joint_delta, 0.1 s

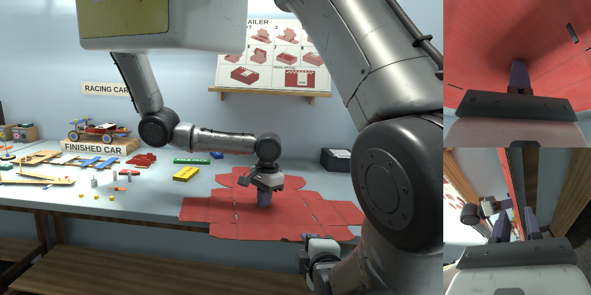R joints -36 40 -25 87 8 41 -83, 184 -288 12, 79 58 -21, -17 -13 -98, 29. L joints 14 -3 -64 80 11 -90 44, 299 -103 15, 1 0 -100, 32 95 1, 0. Torso joints 520. Base. Camera -369 -450 395, 76 59 -28, 62 -78 4

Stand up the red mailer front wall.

R507499496498498497503500 L496501498496499506502500 B500500500
